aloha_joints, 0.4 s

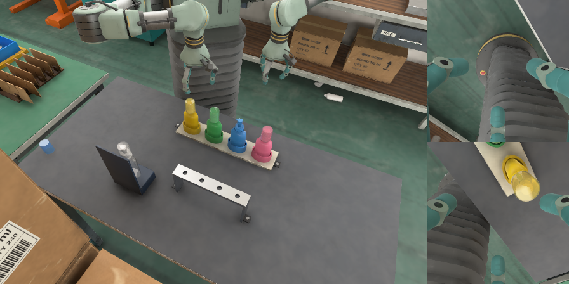R joints 104 32 -90 123 -112 109 -22, 386 -107 227, 0 0 -100, -20 -98 0, 96, tips 0 -56 147, 49 28 146, -48 28 146. L joints 120 41 -116 127 -101 87 7, 387 181 205, 0 0 -100, 69 -73 0, 70, tips 0 43 147, 37 -21 147, -37 -22 147. Torso joints 408. Base. Camera 1153 -241 861, -60 16 -79, 24 97 1
[2.090, 0.722, -2.019, 2.223, -1.755, 1.512, 0.124, 0.49, 0.000, 0.043, 0.147, 0.037, -0.021, 0.147, -0.037, -0.022, 0.147, 1.812, 0.565, -1.576, 2.152, -1.950, 1.902, -0.392, 0.68, 0.000, -0.056, 0.147, 0.049, 0.028, 0.146, -0.048, 0.028, 0.146, 0.408, 0.000, 0.000, 0.000]

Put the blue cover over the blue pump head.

[2.090, 0.722, -2.019, 2.222, -1.755, 1.512, 0.123, 0.49, 0.000, 0.043, 0.147, 0.037, -0.021, 0.147, -0.037, -0.022, 0.147, 1.837, 0.932, -1.688, 2.224, -1.995, 1.889, -0.691, 0.68, 0.000, -0.057, 0.146, 0.049, 0.029, 0.147, -0.049, 0.028, 0.146, 0.408, 0.000, 0.000, 0.000]
